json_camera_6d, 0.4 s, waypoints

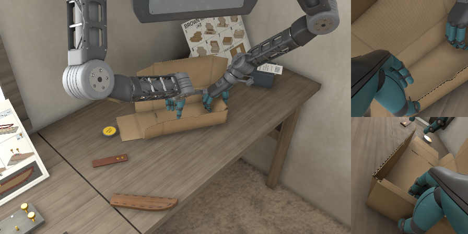R 173 -40 1498, -2 77 64, -96 16 -22, 40, tips 15 20 124, 21 75 125, 4 75 125, -12 74 121. L 5 -21 1345, -2 76 65, 23 63 -74, 36, tips 15 -21 124, 21 -73 125, 4 -73 126, -12 -73 122. Base. Camera 966, 1 -76 -65
{"right": {"position": [0.173, -0.040, 1.498], "rotation": [0.269, 0.623, -0.735, -0.963, 0.162, -0.216], "gripper": 0.040, "thumb": [0.015, 0.020, 0.124], "index": [0.021, 0.075, 0.125], "middle": [0.004, 0.075, 0.125], "ring": [-0.012, 0.074, 0.121]}, "left": {"position": [0.005, -0.021, 1.345], "rotation": [0.973, -0.133, 0.188, 0.230, 0.635, -0.738], "gripper": 0.036, "thumb": [0.015, -0.021, 0.124], "index": [0.021, -0.073, 0.125], "middle": [0.004, -0.073, 0.126], "ring": [-0.012, -0.073, 0.122]}, "base": [0.000, 0.000, 0.000]}

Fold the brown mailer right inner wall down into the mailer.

{"right": {"position": [0.177, -0.043, 1.496], "rotation": [0.267, 0.622, -0.736, -0.964, 0.163, -0.211], "gripper": 0.023, "thumb": [0.016, 0.033, 0.122], "index": [0.021, 0.067, 0.124], "middle": [0.004, 0.071, 0.125], "ring": [-0.012, 0.071, 0.121]}, "left": {"position": [0.005, -0.021, 1.345], "rotation": [0.973, -0.133, 0.187, 0.229, 0.635, -0.738], "gripper": 0.036, "thumb": [0.015, -0.021, 0.124], "index": [0.021, -0.072, 0.126], "middle": [0.004, -0.073, 0.126], "ring": [-0.012, -0.073, 0.122]}, "base": [0.000, 0.000, 0.000]}
